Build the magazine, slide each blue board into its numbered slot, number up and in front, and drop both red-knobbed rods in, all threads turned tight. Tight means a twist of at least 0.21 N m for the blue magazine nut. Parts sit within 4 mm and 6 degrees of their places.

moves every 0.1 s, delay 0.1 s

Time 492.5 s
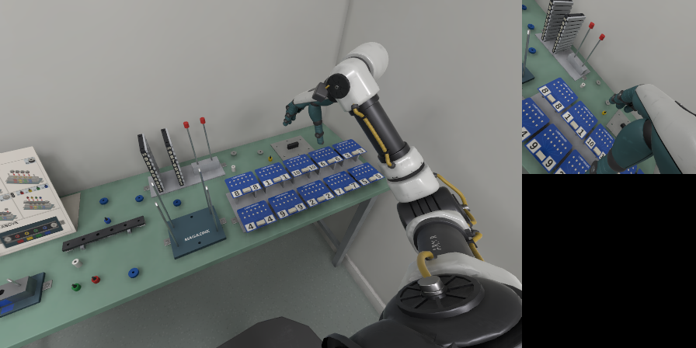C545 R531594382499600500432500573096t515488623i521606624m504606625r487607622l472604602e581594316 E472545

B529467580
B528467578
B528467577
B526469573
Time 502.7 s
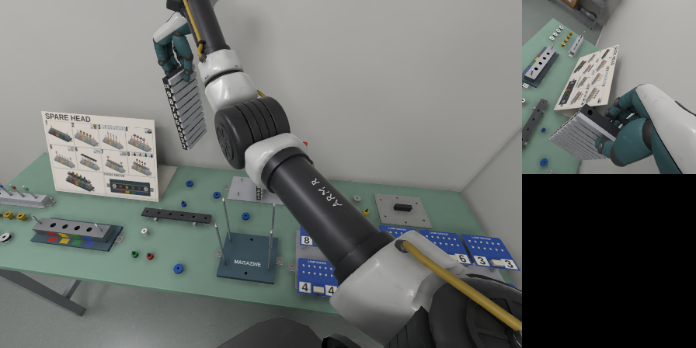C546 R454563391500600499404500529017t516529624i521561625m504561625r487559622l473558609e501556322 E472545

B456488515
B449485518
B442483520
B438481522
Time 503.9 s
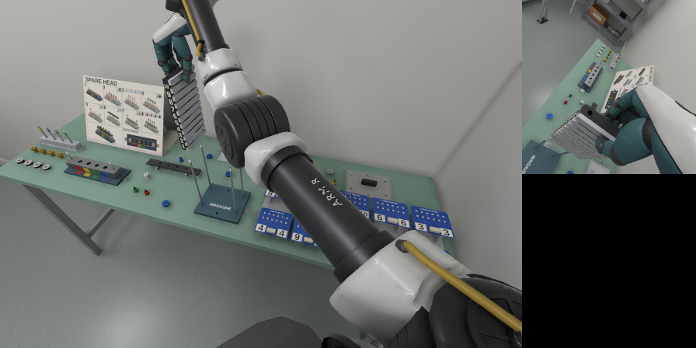C545 R453562392500600500404500529017t516529625i521561625m504561625r488559622l473558609e498555325 E472545

hold
hold
hold
hold
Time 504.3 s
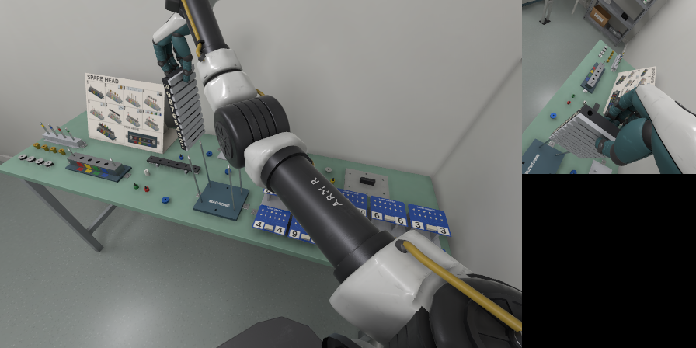C546 R453562392500600500404500529017t516529625i521561625m504561625r488559622l473558609e499555324 E472545

hold
hold
hold
hold
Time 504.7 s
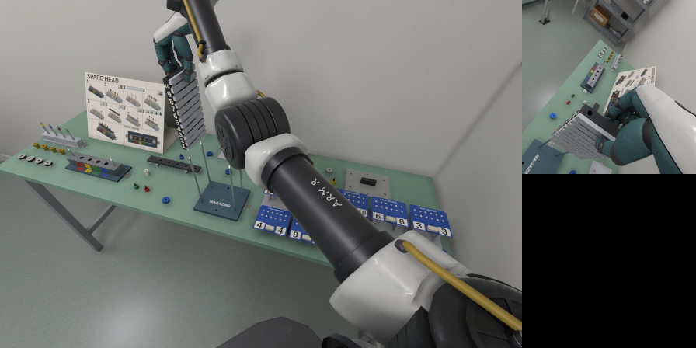C546 R454562392500600500404500529017t516529625i521561625m504561625r488559622l473558609e499556324 E472545

hold
hold
hold
R497499499
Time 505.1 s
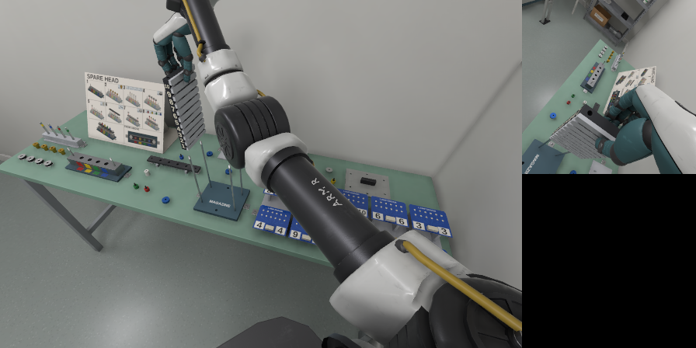C546 R454562392500600500404500529017t516529625i521561625m504561625r488559622l473558609e500555324 E472545

R495501500
R496505499t497518494l501499499
R498507498
R500509498
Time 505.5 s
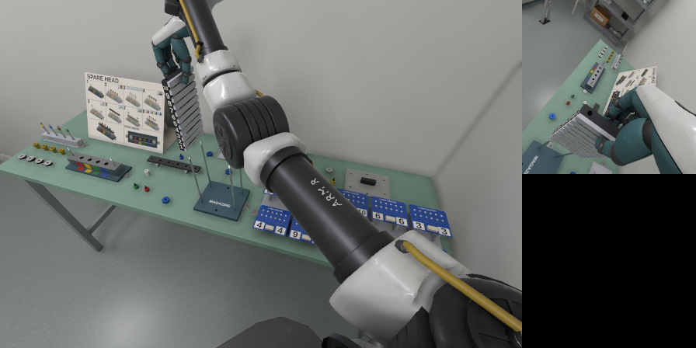C546 R452565392500600500404500529017t515529625i521561625m504561625r488559622l473558609e499556324 E472545

R500507498
Ri500491497l500501500
hold
hold
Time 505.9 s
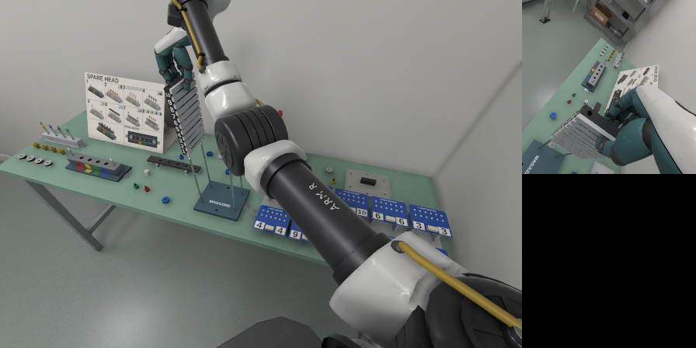C546 R452568392500600500404500529017t515529624i521561625m504561625r487560622l473559609e499559324 E472545

hold
hold
hold
hold
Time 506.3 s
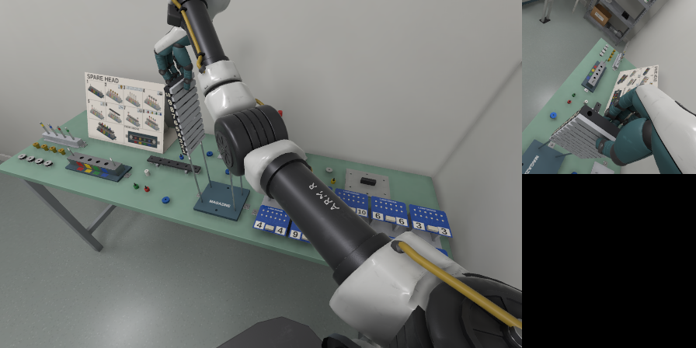C546 R452568392500600500404500529017t515529624i521561625m504561625r487560622l473559609e499559324 E472545

R500497498
hold
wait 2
R500498497500499500500
R501499496500498500500
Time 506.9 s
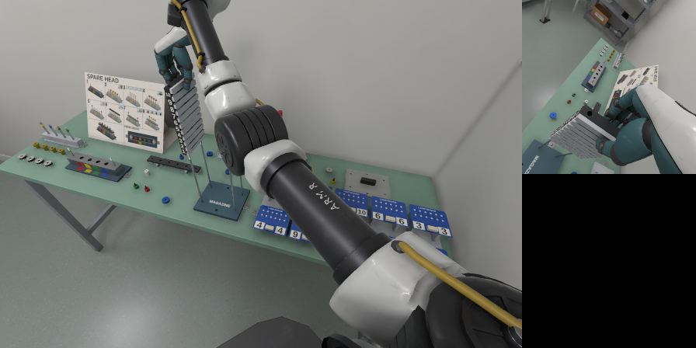C546 R452568392500600500404500529017t515529624i521561625m504561625r487560622l473559609e499559324 E472545

R501500496500498500500t499518494m500495497l499500500
R501501496500498500500
R501501495500497500500
R501500495
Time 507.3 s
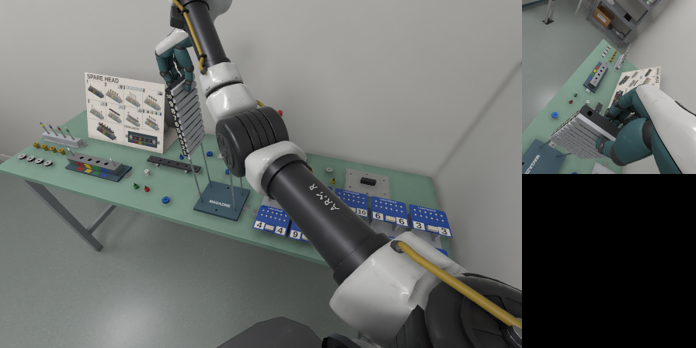C546 R453569392500600499403500526017t515529624i521561625m504561625r487560622l472559609e500560324 E472545

hold
hold
R500497498
hold
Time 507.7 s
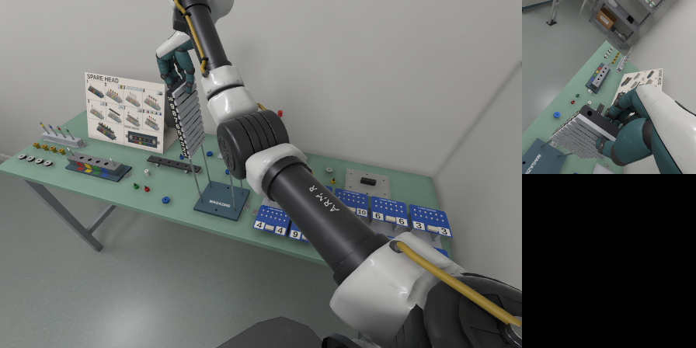C546 R453569391500600500403500525017t515529624i521561625m504561625r487560622l472559609e500561324 E472545

hold
hold
hold
R500496498
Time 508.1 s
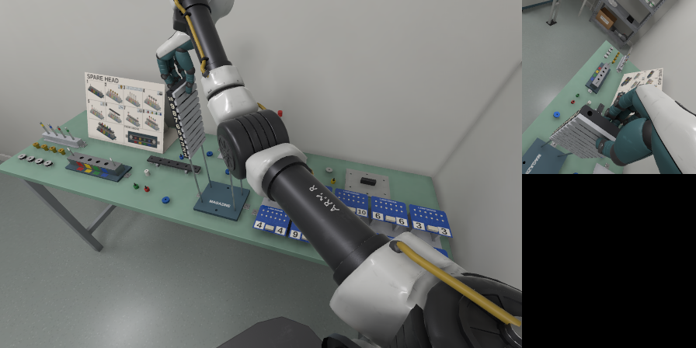C546 R453570391500600499403500525017t515529624i521561625m504561625r487560622l472559609e500561324 E472545

hold
hold
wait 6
R500497497501499500500
hold
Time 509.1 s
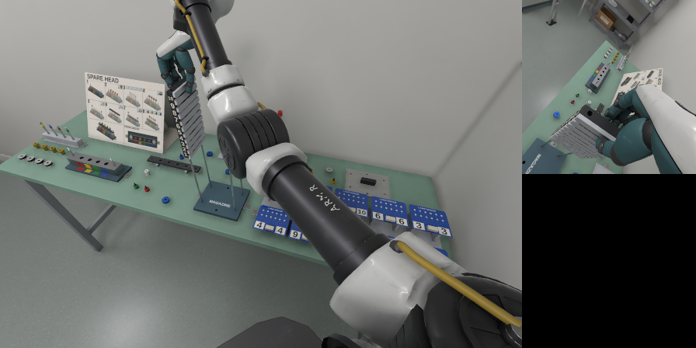C546 R453569391500600500403500524017t515529624i521561625m504561625r487560622l472559609e500561324 E472545

R500498497
R500498498
R500499498
R500499498
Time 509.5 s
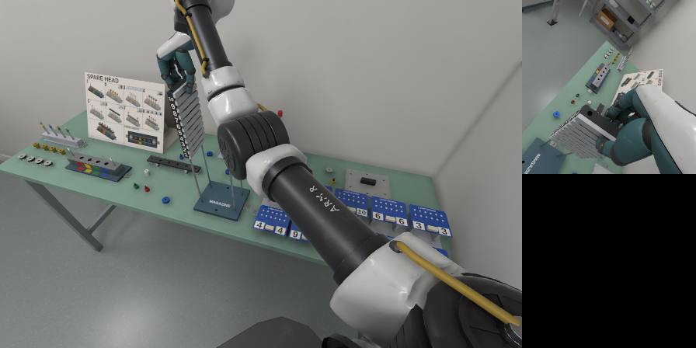C546 R453570391500600500403500524017t515529624i521561625m504561625r487560622l472559609e500561324 E472545

R500500498
R500500498
R500500498
R500500497
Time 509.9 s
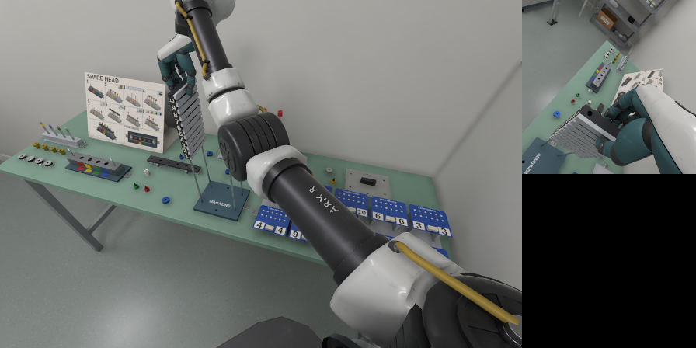C546 R453571391500600500403500524017t515529624i521561625m504561625r487560622l472559609e500562324 E472545

hold
hold
Rt500519494m500495498
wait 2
R498502499499500499500
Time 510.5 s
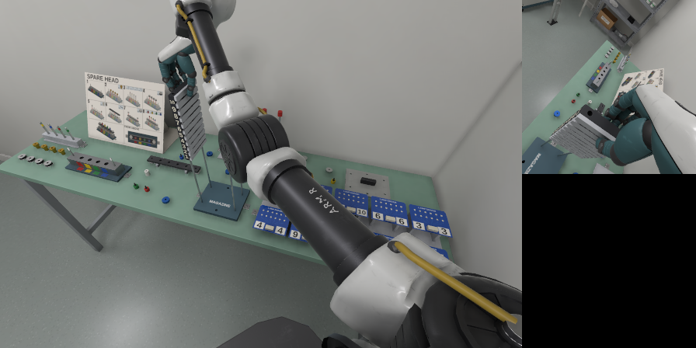C546 R454571391500600500403500524017t515529624i521561625m504561625r487560622l472559609e500563324 E472545

R497508500
R496514501499500498500
R496519502499500498500
R497527501499500498500
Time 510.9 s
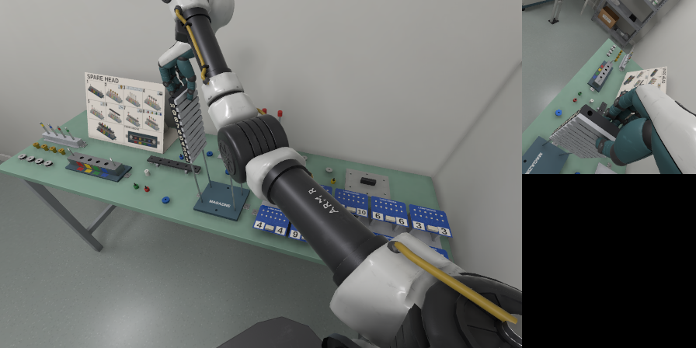C546 R453576392502600499403502524017t515529624i521561625m504561625r487560622l472559609e499563324 E472545

R499534499
R500539498
R500539498
R500540498
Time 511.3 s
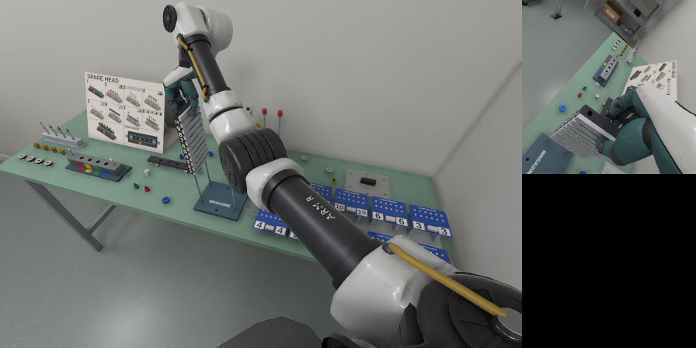C546 R452591393503600498403504524017t515529624i521561625m504561625r487560622l472559609e500573322 E472545

R500540498
R500540498500500500500
R500540498
R500539498
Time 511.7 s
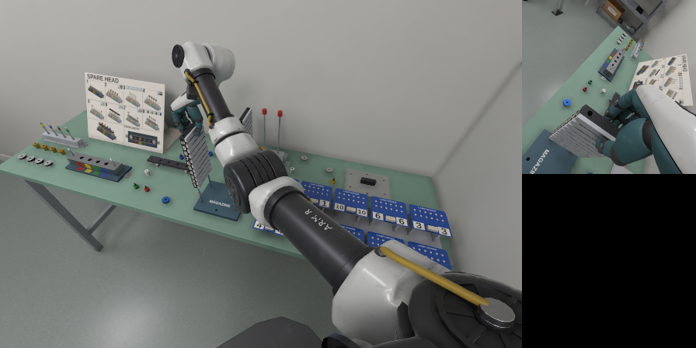C546 R452608393503600497403504524017t515529624i521561625m504561625r487560622l472559609e501582320 E472545

R500538498
R500532498
R500524498
R500516498
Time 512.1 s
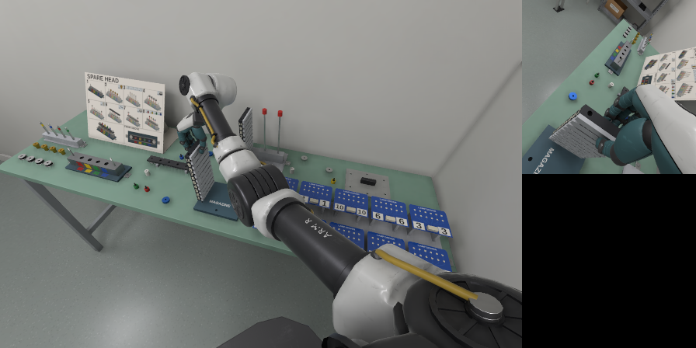C546 R452623393503600497403504524017t515529624i521561625m504561625r487560622l472559609e502587318 E472545

R500509498
R500503498
R500500498
hold
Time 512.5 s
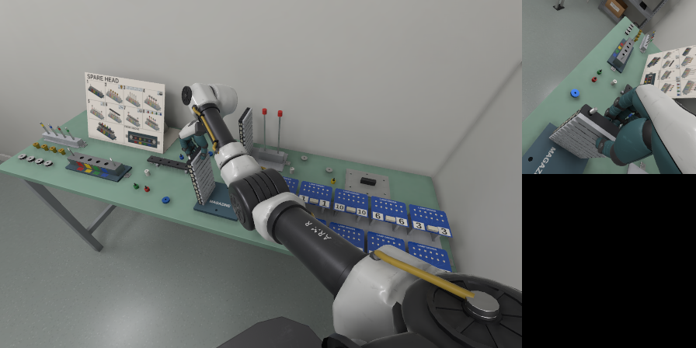C546 R452627393503600498403503524017t515529624i521562625m504561625r487560622l472559609e503588318 E472545

hold
R500501499t500514496i500493498m500497499
Rt500505499i500498500m500499500r500499500
Rt500499500i500501500m500501500r500501500l500501500
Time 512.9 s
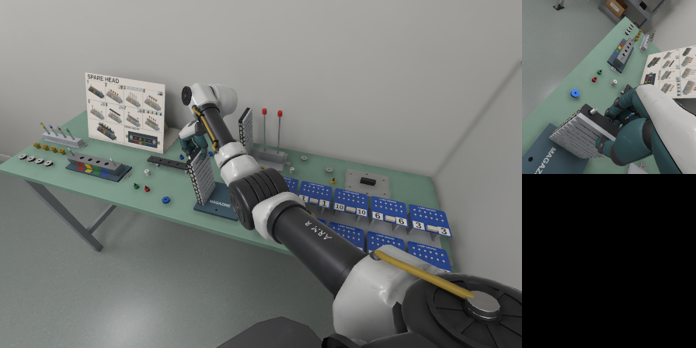C545 R452627393503600498403503524017t516529624i521562625m504561625r488560622l472559609e502588318 E472545

Rt499497500i500503500m500503500r500504500l500504500
Rt499495500i500505500m500505500r500505500l500506500
Rt499486499i500516499m500515500r500514500l499515501
Rt500489500i500514500
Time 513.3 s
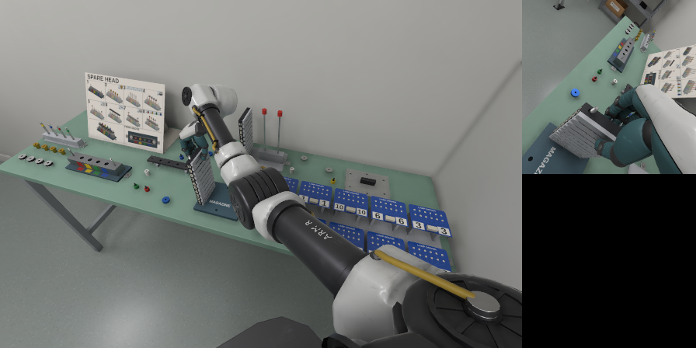C546 R452628393503600497403504524025t515525625i521566626m504565625r487564622l472564609e503588318 E472545

R500497497t500493500i500509500r500511500l500513500
Rr500506500l501507499
hold
hold
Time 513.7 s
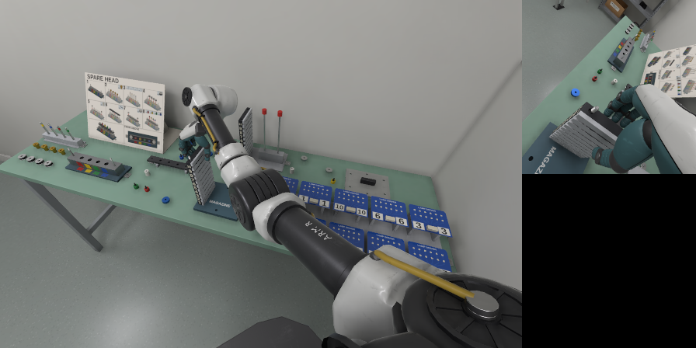C546 R452628393503600498403504524047t515516624i521578626m504577625r487577622l472579609e503588318 E472545

R499493499
R500486499
R500475498
R501466498
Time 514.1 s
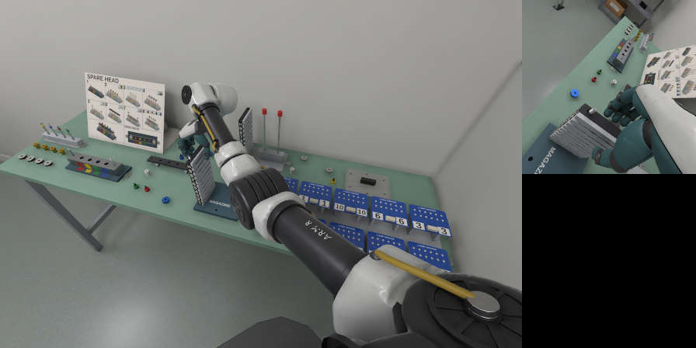C546 R452625393503600497403504524047t515516624i521578626m504577625r487578622l472580609e502587318 E472545

R507460500
R516460503500499500500
R529464507
R539470509500499501500
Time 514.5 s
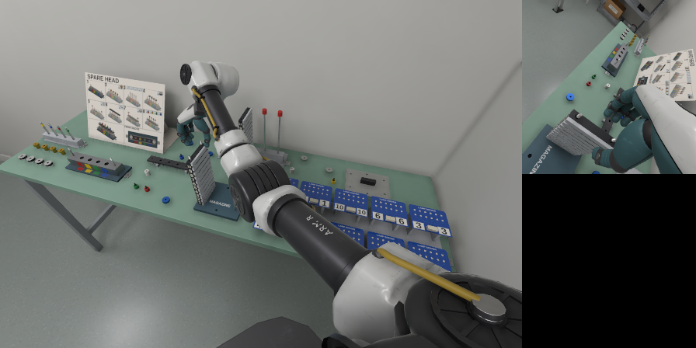C546 R456610394503600498403504523047t515516624i521578626m504577625r487578622l472580609e505583321 E472545

R548480509
R551490508501499501500
R552499508
R551505508
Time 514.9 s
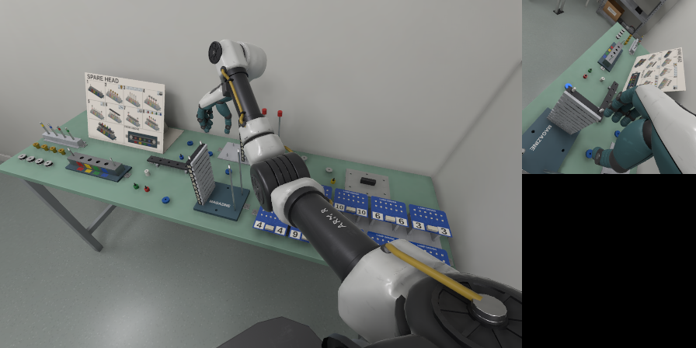C546 R475604398502600499402502522047t515516624i521578626m504577625r487578622l472580609e517585326 E472545

R551511507500499500500
R550513507
R546514506501499501500
R538512504
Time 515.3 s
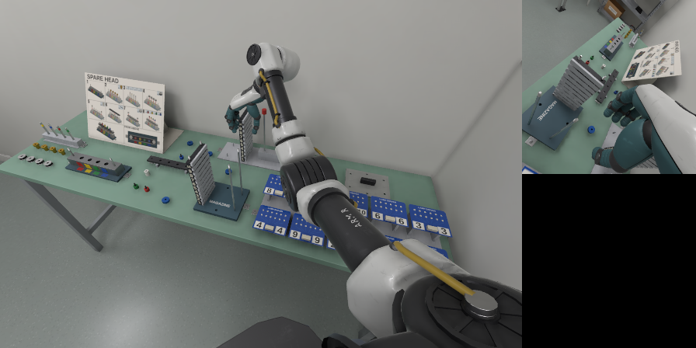C546 R495609402501600499402502521047t515516624i521578626m504577625r487578622l472580609e531589327 E472545

R527509502
R516505501
R507501499
hold
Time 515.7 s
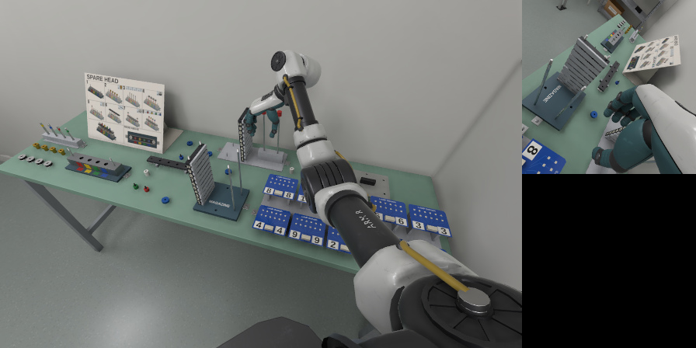C546 R505613404500600500402500521047t515516624i521578626m504577625r487578622l472580609e537590327 E472545

hold
hold
B501501500
B506502499
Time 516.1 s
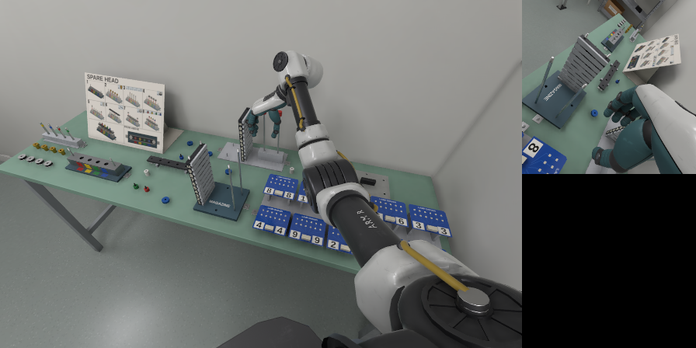C546 R505612404501600500402501521047t515516624i521578626m504577625r487578622l472580609e537590327 E472545

B512505498
B519508497
B525511496
B532513494
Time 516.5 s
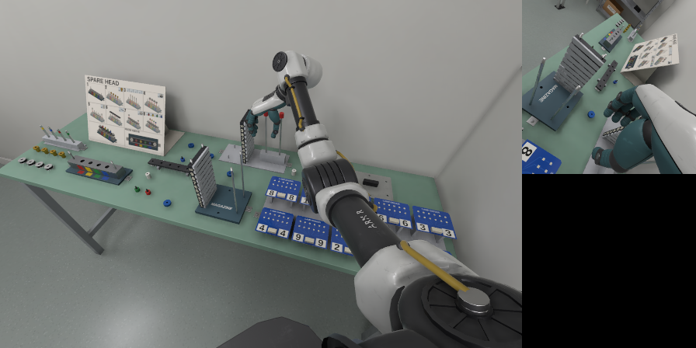C545 R505612404500600500402500521047t515516624i521578626m504577625r487578622l472580609e536590328 E472545

R498500501 B536515494
B540517493
B543518493
B546519492
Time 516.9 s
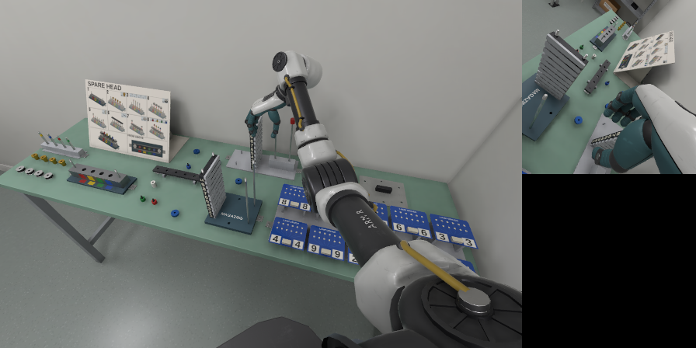C546 R505613404501600500402501521047t515516624i521578626m504577625r487578622l472580609e537590328 E472545

B546519492
B548520492
B547520492
B546519492
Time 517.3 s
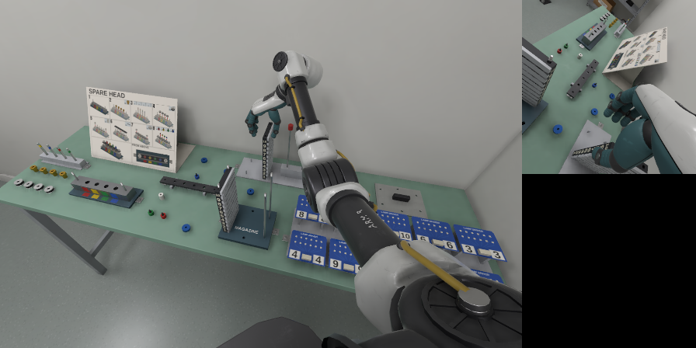C546 R505613404501600500402501521047t515516624i521578626m504577625r487578622l472580609e537590327 E472545

B543518492
B541517493
B536515494
B531513495
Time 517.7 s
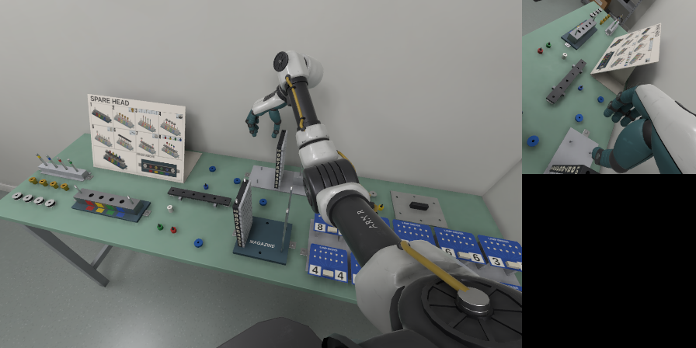C546 R506613403501600500402501521047t515516624i521578626m504577625r487578622l472580609e538590327 E472545

B525511496
B520508496
B513505497
B506502499
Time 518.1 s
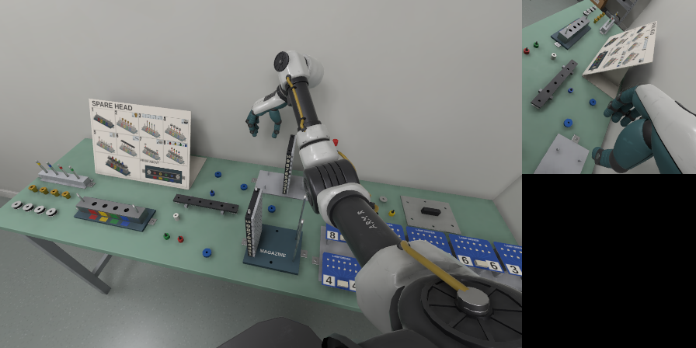C546 R506613403501600500402501521047t515516624i521578626m504577625r487578622l472580609e539590327 E472545

hold
hold
hold
hold
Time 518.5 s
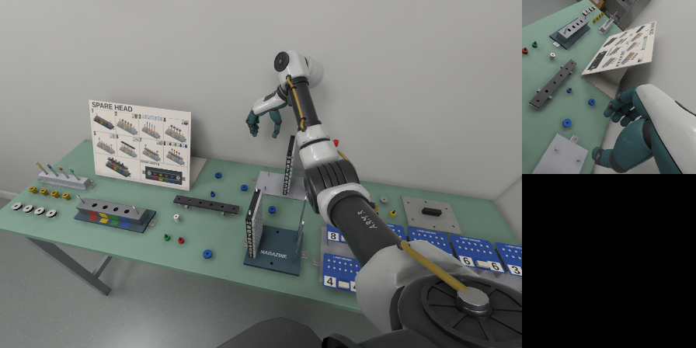C546 R506612404500600500402500521047t515516624i521578626m504577625r487578622l472580609e537590327 E472545

hold
hold
hold
hold
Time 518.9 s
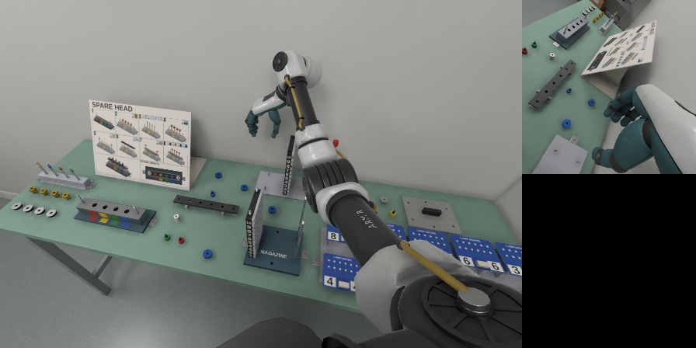C546 R505613404501600500402501521047t515516624i521578626m504577625r487578622l472580609e537590327 E472545

hold
hold
R505499499
R513499500
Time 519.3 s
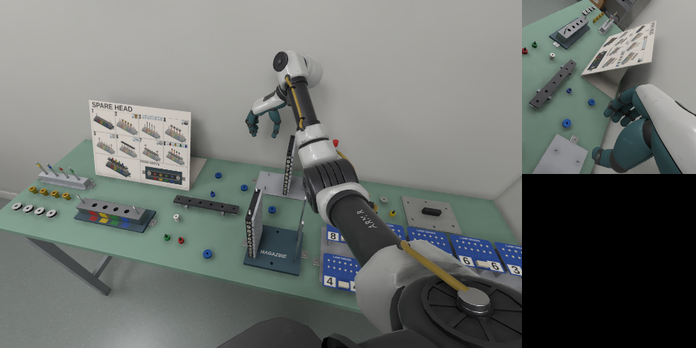C546 R506613404501600500402501521047t515516624i521578626m504577625r487578622l472580609e538590327 E472545

R528501501
R540503502
R546507503
R545510503
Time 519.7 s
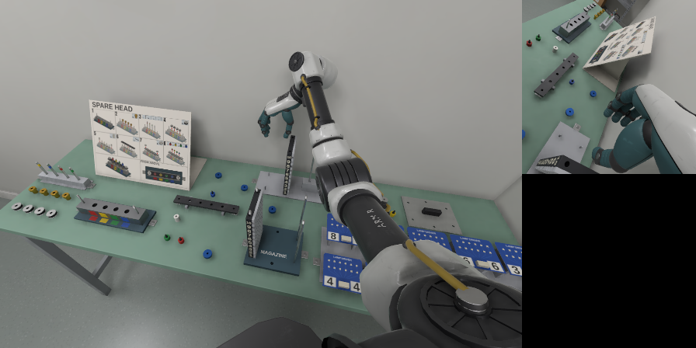C546 R520615405501600500402501521047t515516624i521578626m504577625r487578622l472580609e547589328 E472545

R532510502
R517508501
R506504500501500500500
hold
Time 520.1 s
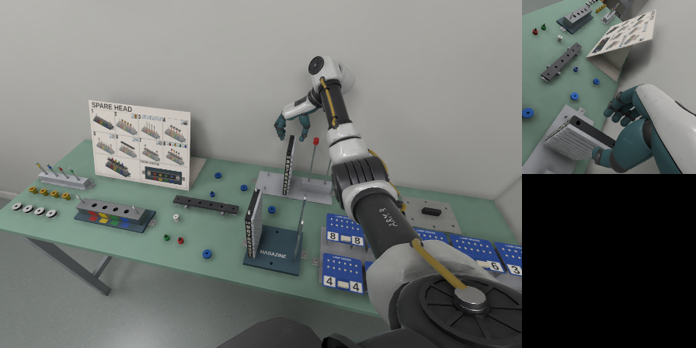C546 R529619407500600500402500521047t515516624i521578626m504577625r487578622l472580609e551588327 E472545

hold
hold
hold
R499504498
R499510498
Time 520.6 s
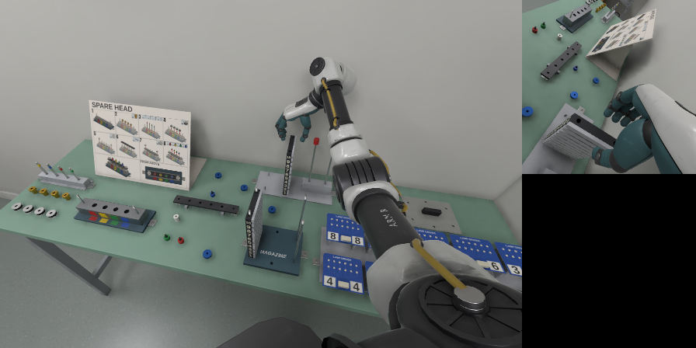C546 R529619407500600500402500521047t515516624i521578626m504577625r487578622l472580609e552588327 E472545

R499517498
R499520498
R499520498
R499514498500500500500
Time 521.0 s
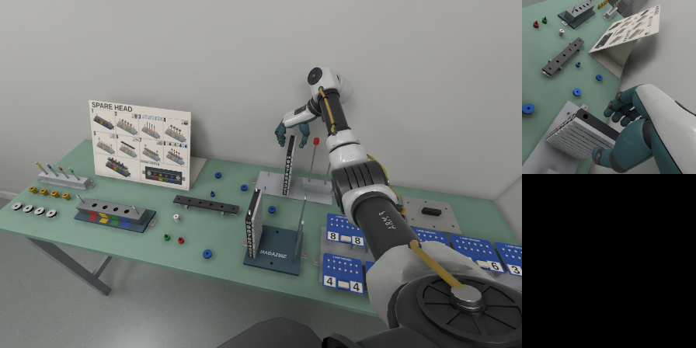C546 R529627407500600500402500521047t515516624i521578626m504577625r487578622l472580609e551591326 E472545

R500507498
hold
hold
hold
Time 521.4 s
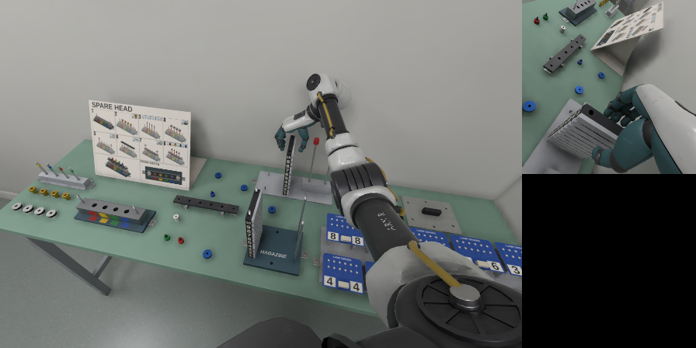C546 R529630407500600500402500521047t515516624i521578626m504577625r487578622l472580609e551591326 E472545

R499498498
hold
R498498499
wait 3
Rt500507500i500494500m500496501r500494500l500494500
hold
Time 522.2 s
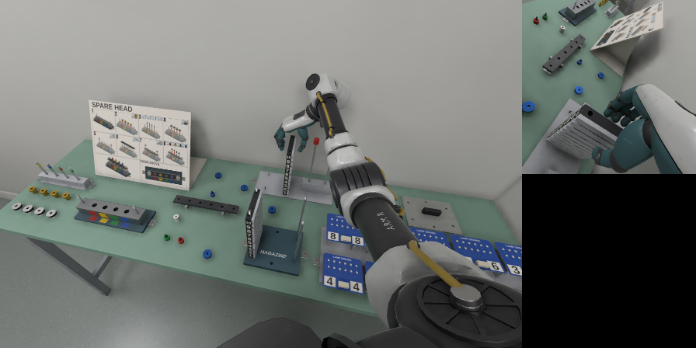C546 R529630407500600500402500521046t515516624i521577626m504577625r487578622l472579609e551591326 E472545

Ri500494500m500495500r500494499l500494500
Rt500505500i500494500m500494500r500494499l500495500
Rt500504500i500494500m500494500r500494500l500495500
Rt500504500i500494500m500495500l500495500
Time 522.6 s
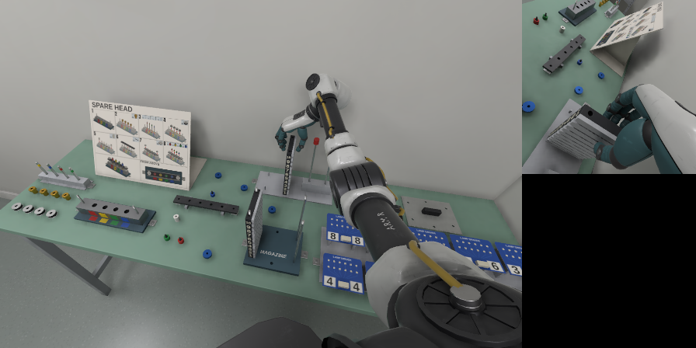C546 R529630407500600500402500521031t515524625i521569626m504571626r487570621l472572609e551591326 E472545

Rt500504500i500494500m500494500r500495500l500495500
Rt500505500i500494500m500494500r500495500l500495500
Rt500505500i500494500m500494500r500495500l500495500
Rt499500500m500494500r500495500l500495500
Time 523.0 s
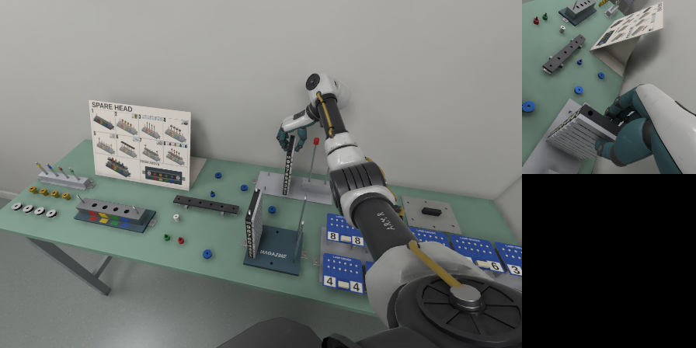C546 R529630407500600500402500521020t515528625i521563626m504564626r487563622l472565609e551591326 E472545

Rt500502499i500497499m500499499r500493500l500494500
Rt501510498i499495498m500498499l500494500
Rt501518495i499492497m500498498r500499499
Rt502523493i499490497m500496498r500497499
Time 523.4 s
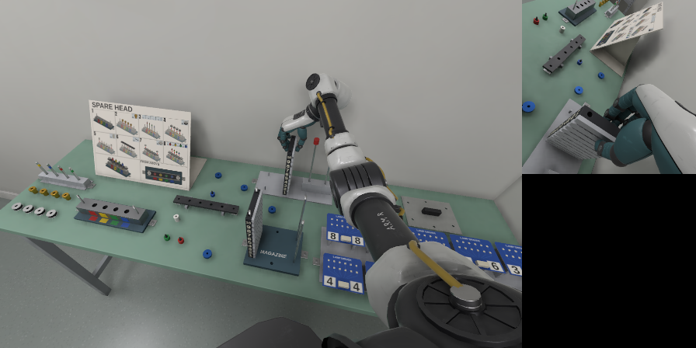C546 R529630407500600500402500521019t515527625i521560626m504561625r487559623l472559609e551591326 E472545

R500497498
R499493498m500495499r501497499
R500486498t501521494r501496499
R499474498
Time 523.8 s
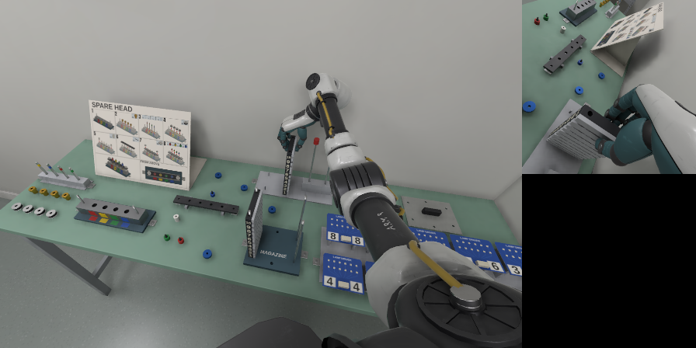C546 R529629406500600500402501520017t515528625i521560626m504560625r487560622l472559609e551590326 E472545

R500465498t501521493m501496498
R499467497
R500476497i500488496
R500487498
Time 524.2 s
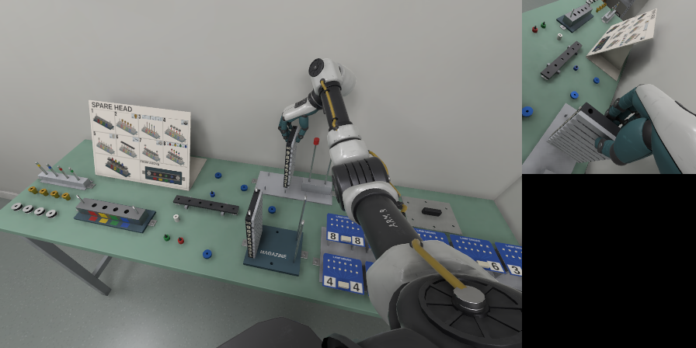C546 R529618406500600500402500521017t517529625i521561626m504561625r487559622l472558609e551588327 E472545

R500494499
hold
hold
Rt499520494m500495498r500496498
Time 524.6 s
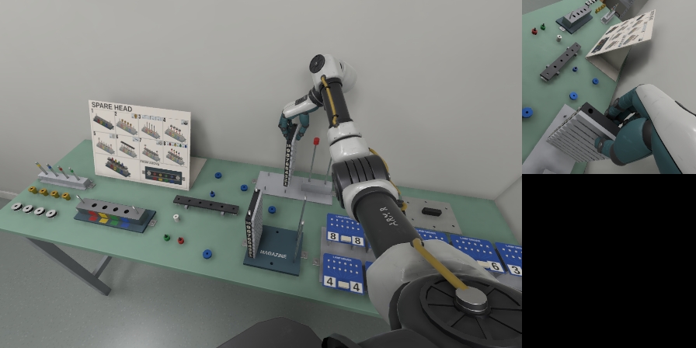C546 R529617407500600500402500521017t517529625i521561626m504561625r487559622l472558609e551587327 E472545

B501502499
B502506497
B504513493
B507521489
